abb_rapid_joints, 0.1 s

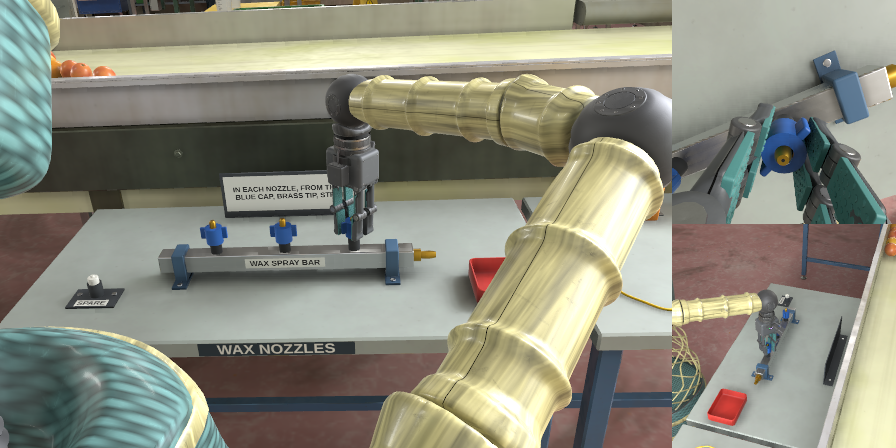R joints 116 30 67 88 -66 -82 -98, 813 -87 106, -1 2 -100, -49 -87 -1, 28. Torso joints 450. Camera -160 -287 623, 86 21 -46, 21 -98 -5
MoveAbsJ [115.9,29.5,67.3,88.2,-66.3,-81.7,-98.2], vmax, fine, tool0;
g_MoveTo 28.4;
Set_torso [449.6];

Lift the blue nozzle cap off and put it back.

MoveAbsJ [116.2,29.5,67.3,88.1,-66.1,-81.8,-98.1], vmax, fine, tool0;
g_MoveTo 0.0;
